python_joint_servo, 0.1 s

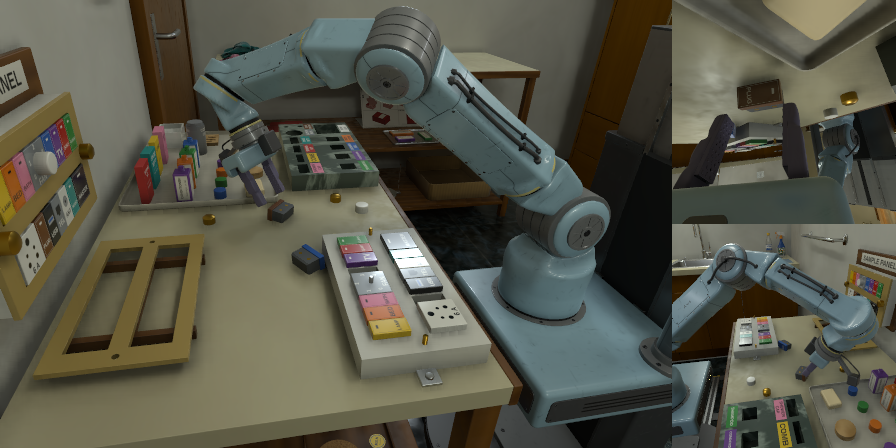R joints -4 47 -47 78 -14 123 127, 534 -161 45, -40 29 -87, -58 -82 0, 51. Torso joints 321. Camera 576 600 388, -17 -86 -48, -98 19 2
arm.servo_j([-0.064, 0.815, -0.812, 1.353, -0.238, 2.155, 2.225])
arm.gripper.move(0.051)
torso.move(0.321)

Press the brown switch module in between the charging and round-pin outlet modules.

arm.servo_j([-0.077, 0.830, -0.826, 1.378, -0.200, 2.109, 2.240])
